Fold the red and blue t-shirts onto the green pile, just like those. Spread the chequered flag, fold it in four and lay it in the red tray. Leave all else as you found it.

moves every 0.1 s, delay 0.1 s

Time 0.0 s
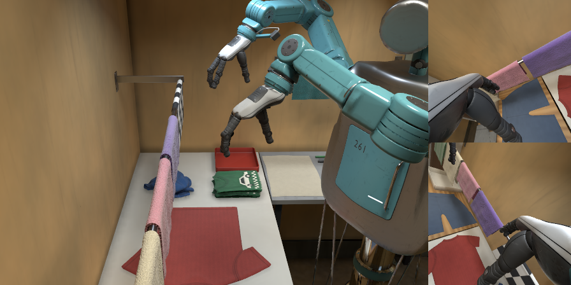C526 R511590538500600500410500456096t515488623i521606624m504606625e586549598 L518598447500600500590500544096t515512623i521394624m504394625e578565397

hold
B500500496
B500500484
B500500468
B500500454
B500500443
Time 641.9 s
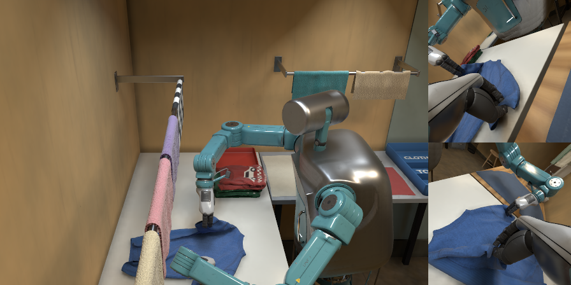C526 R494724535501599516496516401000t515541623i520555624m504554624e518672618 L493742480501600503462504408000t515460622i520445624m505445624e543707432

R501507488503504500500
R501509488503504500500
R502510489502504500500
R502511489502503500500 Lm500504499
R502512489503503499500
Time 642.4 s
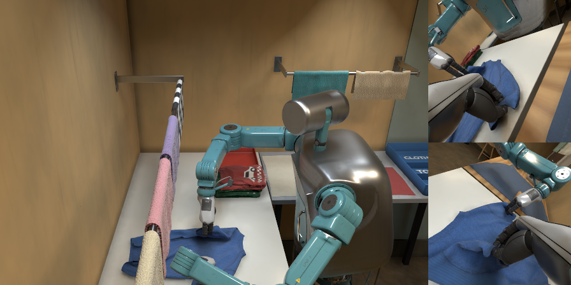C526 R495728529503598521489521403000t514541623i520555624m504554624e516672611 L493742480501600503462504408000t515460623i520445624m504445624e543707432

R501513489503504499500 L500503500i500510496
R500514490502504500500 Lt502485494
R501514491502504500500
R501512493502503500500
R501509493502502500500e499499491
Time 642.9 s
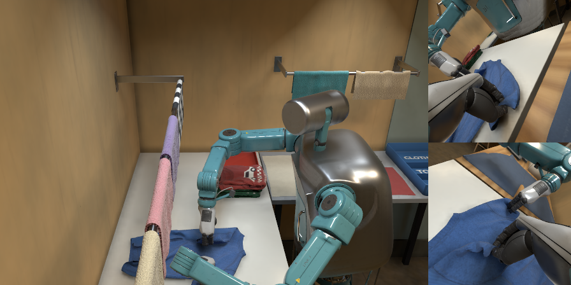C526 R496735524505597525483526405000t514541623i520555624m504554624e515675604 L493742480501600503462504408000t515460623i521445624m504446624e543707432

R500507495
R500505497501501500500
R500503499
hold
hold
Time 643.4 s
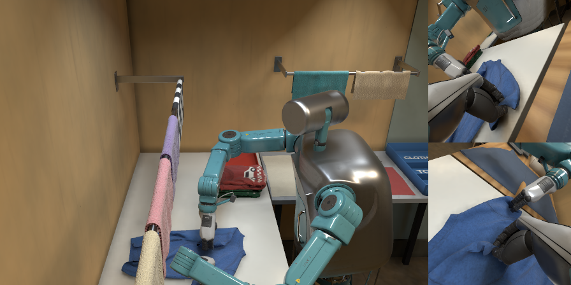C526 R496737523506596527481528406000t514541623i520555624m504554624e515675601 L493742480501600504462504408000t515460623i521445624m504446624e543707431

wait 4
R499500496499500500500
R498500493498501501500
R498500492497501501500
R498500492t502513495i500491497
R498501494t502510497i500493498m501498500
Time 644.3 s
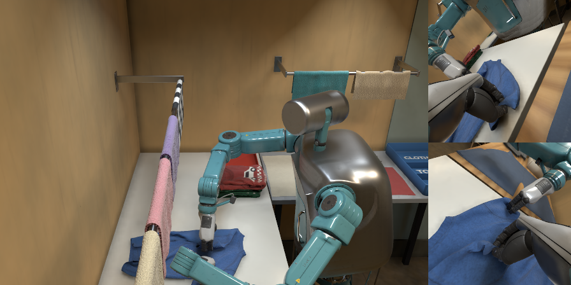C526 R495737520505597524480525405000t514541623i520555624m504554624e515676600 L493742480501600504462504408000t515460623i521445624m504446624e543707431

R499500496t502509497i500494498
R499500497t502506499i500496499m501500500
R499500497t501499500i501500500m500503500
R499500497499500500500t500493501i501505501m499507501
R499500497t500494501i500503501m499504501
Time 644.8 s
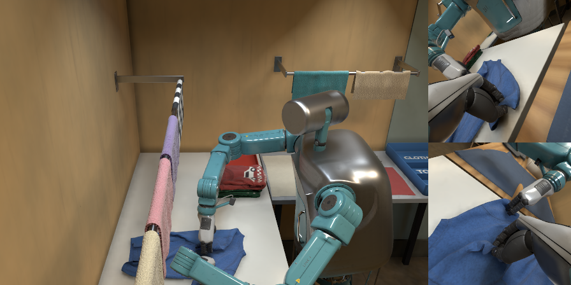C526 R495737518505597524480525405001t515540623i521556625m505556625e515676598 L493742480501600504462504408000t515460623i521445624m504446624e543707431

R498500495499500501500t500491501i500506500m500506500
R498500494498500501500t500496501i500503500m500502500
R498498493495500501500t500494500i500506500m500506500
R498496494494500501500t500498500i500502500m500502500
R498490498493501501500t500496500i500505500m500505500
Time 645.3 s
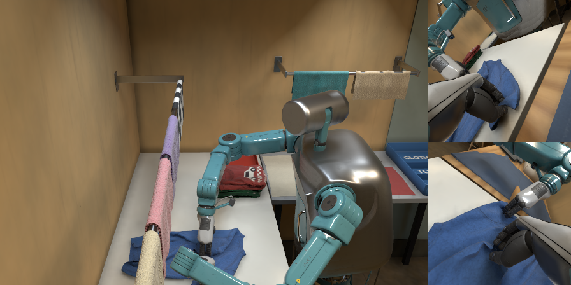C526 R494737515504598519480519404018t515530625i521563626m504563625e515677598 L493742480501600504462504408000t515460623i521445624m504446624e543707431

R498485503493502501500t500498500i500501500m500501500
R497482506493502502500t500496500i500504500m500504500
R497483508493502502500t500498500i500501500m500501500
R497486510495503501500t501497500i500503500m500503500
R496490512496504501500
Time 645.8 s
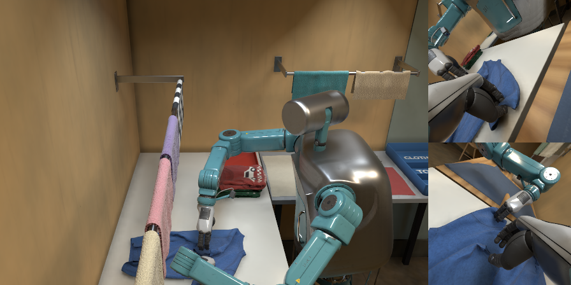C526 R493729517501600506476506403026t515527625i521567625m504567625e516676605 L493742480501600504462504408000t515460623i521445624m504446624e543707431

R495493514497504501500e502495518
R495494517497504500500t500499500i500501500
R495494519498504500500
R495495520498503501500m500501500
R494496522497503501500
